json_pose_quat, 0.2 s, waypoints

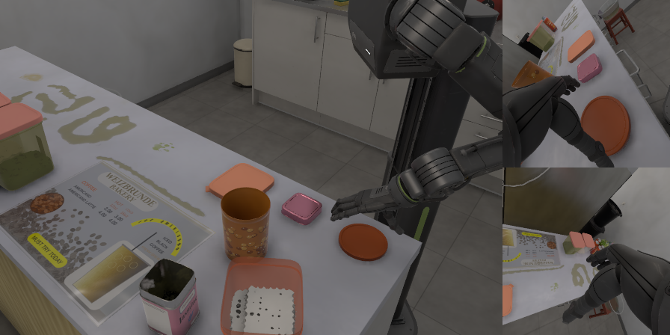R 473 29 1521, 0 0 -100, 100 0 0, 81, tips 13 -10 103, 18 89 104, 3 90 105, -11 90 102, -24 88 86. L 184 364 1030, 2 2 -100, -87 50 -1, 81, tips 13 28 92, 18 -106 93, 3 -106 94, -11 -106 91, -25 -101 75. Camera 483 978 1652, -7 -80 -59, -100 9 0
{"right": {"position": [0.473, 0.029, 1.521], "rotation": [0.000, 0.707, 0.707, -0.001], "gripper": 0.081, "thumb": [0.013, -0.010, 0.103], "index": [0.018, 0.089, 0.104], "middle": [0.003, 0.090, 0.105], "ring": [-0.011, 0.090, 0.102], "little": [-0.024, 0.088, 0.086]}, "left": {"position": [0.184, 0.364, 1.030], "rotation": [0.016, -0.501, 0.866, 0.004], "gripper": 0.081, "thumb": [0.013, 0.028, 0.092], "index": [0.018, -0.106, 0.093], "middle": [0.003, -0.106, 0.094], "ring": [-0.011, -0.106, 0.091], "little": [-0.025, -0.101, 0.075]}}

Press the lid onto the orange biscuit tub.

{"left": {"position": [0.186, 0.365, 1.002], "rotation": [0.017, -0.500, 0.866, 0.005], "thumb": [0.013, 0.026, 0.094], "index": [0.018, -0.103, 0.096], "middle": [0.003, -0.104, 0.096], "ring": [-0.011, -0.104, 0.093], "little": [-0.024, -0.100, 0.076]}}
